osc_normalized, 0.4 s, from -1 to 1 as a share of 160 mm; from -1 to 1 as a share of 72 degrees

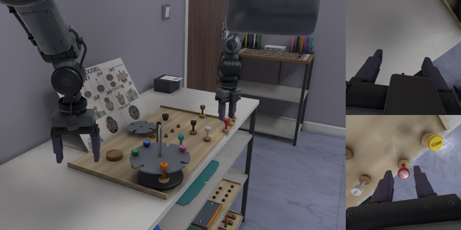R 162 -435 898, 0 0 -100, -64 -77 0, 41. L 427 208 1001, 0 0 -100, -92 -40 0, 82. Base. Camera -46 821 1420, 31 -87 -38, -94 -34 0

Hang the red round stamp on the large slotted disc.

[-0.003, 0.001, -0.059, 0.000, 0.000, 0.000, 0.12, 0.000, 0.000, 0.000, 0.000, 0.000, 0.000, -0.74, 0.000, 0.000, 0.000]
